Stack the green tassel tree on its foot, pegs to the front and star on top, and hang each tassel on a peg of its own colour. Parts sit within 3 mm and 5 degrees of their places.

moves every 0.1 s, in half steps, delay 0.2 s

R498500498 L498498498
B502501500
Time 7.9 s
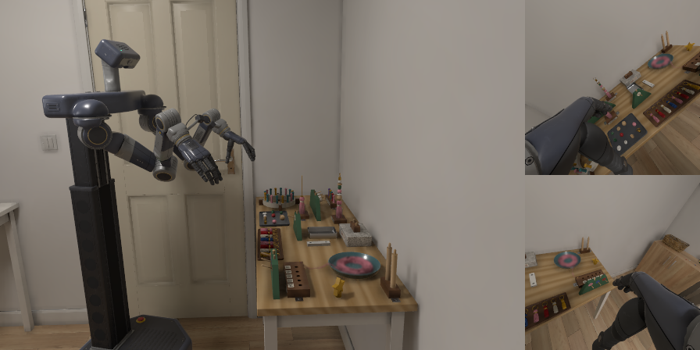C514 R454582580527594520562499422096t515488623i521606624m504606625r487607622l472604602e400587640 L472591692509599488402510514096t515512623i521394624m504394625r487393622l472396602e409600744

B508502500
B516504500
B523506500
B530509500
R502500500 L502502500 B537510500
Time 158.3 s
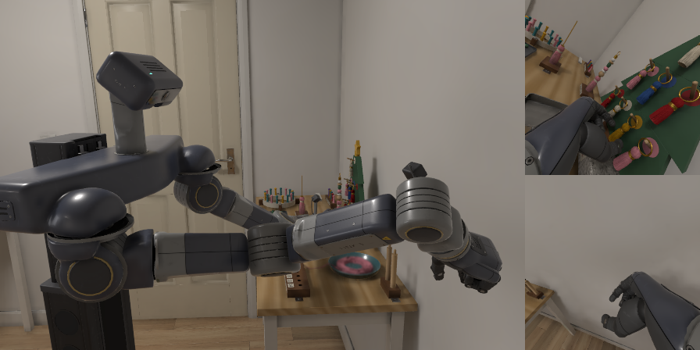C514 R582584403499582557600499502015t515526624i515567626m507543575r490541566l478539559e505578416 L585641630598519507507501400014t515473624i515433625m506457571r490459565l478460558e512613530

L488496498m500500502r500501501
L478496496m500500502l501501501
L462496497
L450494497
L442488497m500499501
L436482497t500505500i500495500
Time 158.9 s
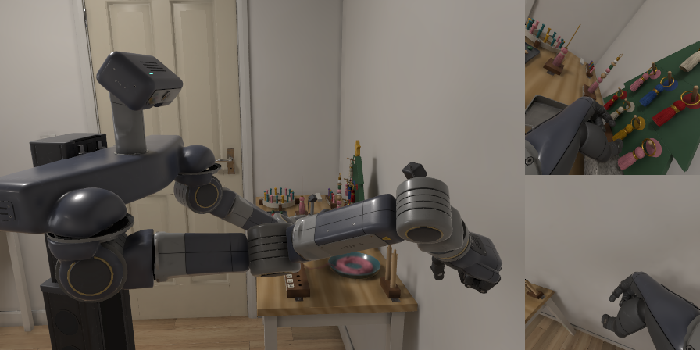C514 R582584403499582557600499502015t515526624i515567626m507543575r490541566l478539559e505578416 L579641630598519507507501400014t515473624i515433625m506457573r490460566l479461560e511616527

L432474498t500513500i500487500
L434468497500500498500t500521500i500480500e500508488
L436468497i500483500e502504492
L444470497t500511500
L458478499
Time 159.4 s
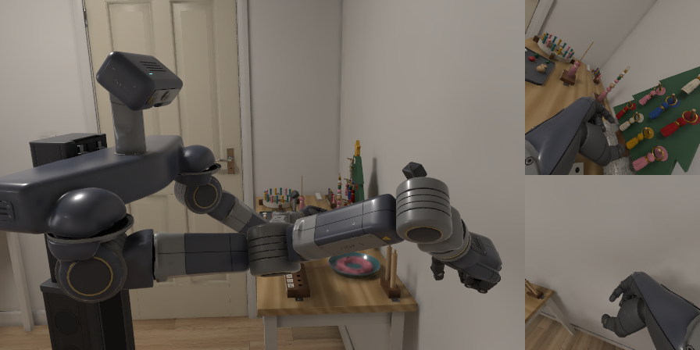C514 R582584403499582557600499502015t515526624i515567626m507543575r490541566l478539559e505578416 L560634630598519507507501400042t515492624i515414626m506456574r490460566l479461560e510620523

L472484499
L484492498
L494496498500500500500
hold
hold
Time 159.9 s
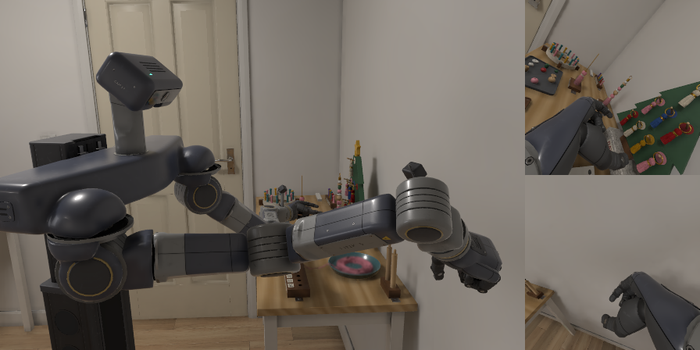C514 R582584403499582557600499502015t515526624i515567626m507543575r490541566l478539559e505578416 L553631629598519507507500400048t515496624i515411625m506456574r490460566l479461560e509620522

hold
hold
hold
hold
hold
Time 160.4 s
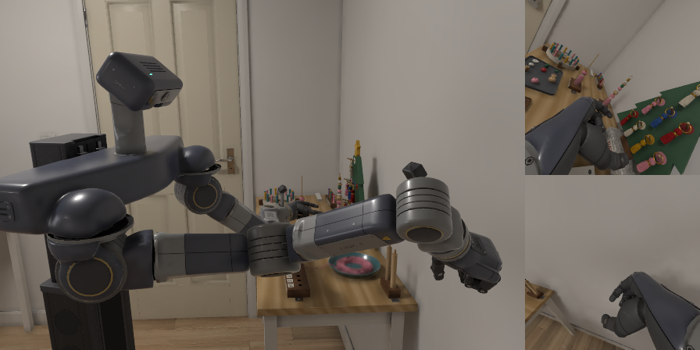C514 R582584403499582557600499502015t515526624i515567626m507543575r490541566l478539559e505578416 L553631629598519507507500400048t515496624i515411625m506456574r490460566l479461560e510620522

hold
hold
hold
hold
hold
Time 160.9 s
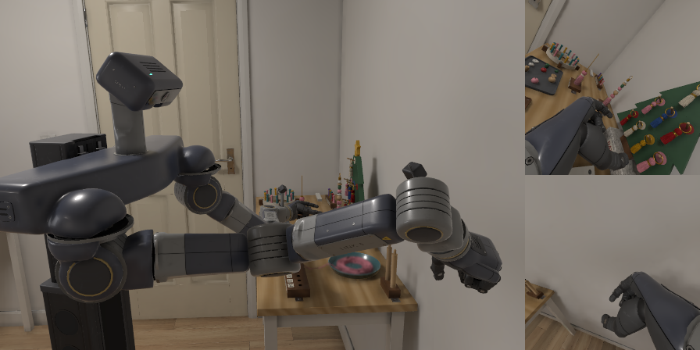C514 R582584403499582557600499502015t515526624i515567626m507543575r490541566l478539559e505578416 L553631629598519507507500400048t515496624i515411625m506456574r490460566l479461560e510620522

done
